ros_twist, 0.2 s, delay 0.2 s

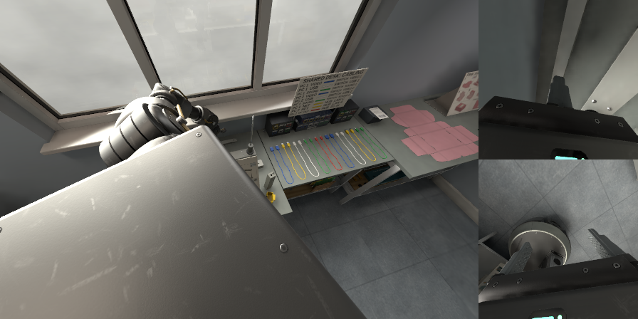R 59 -401 654, 0 0 -100, -71 -71 1, 110. L 310 706 809, 0 41 -91, -32 -86 -39, 0. Base. Head 55 57. Camera 91 58 1610, 32 45 -83, 82 -58 0

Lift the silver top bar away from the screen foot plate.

right_twist: {linear: {x: 0.000, y: 0.000, z: 0.000}, angular: {x: 0.00, y: 0.00, z: 0.00}}
right_gripper: {position: 0.110}
left_twist: {linear: {x: 0.009, y: 0.019, z: -0.030}, angular: {x: 0.00, y: 0.00, z: 0.00}}
left_gripper: {position: 0.000}
cmd_vel: {linear: {x: 0.000, y: 0.000}, angular: {z: 0.00}}
head: {pan: 0.00, tilt: 0.00}
